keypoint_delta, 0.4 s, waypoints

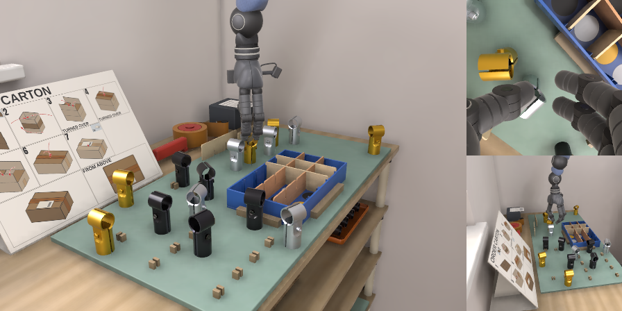R 36 346 1021, 2 100 -4, 16 -4 -99, 19, tips 0 -22 176, 15 20 178, -15 20 178. Base. Camera 470, 0 38 93, 100 1 0

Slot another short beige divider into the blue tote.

R420498560487502494530499504t500500500i500500500m500500500 B500500500
